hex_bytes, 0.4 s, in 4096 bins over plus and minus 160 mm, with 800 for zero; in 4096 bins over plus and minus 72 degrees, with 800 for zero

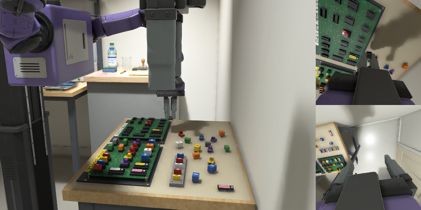R 11 50 367, 0 100 0, -14 0 -99, 94. L 41 288 994, 0 100 0, 100 0 8, 13. Base. Camera 357, 0 24 97, 100 1 0

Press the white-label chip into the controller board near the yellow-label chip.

80080080080080080000070C4AA8028027F634FFFF800800800
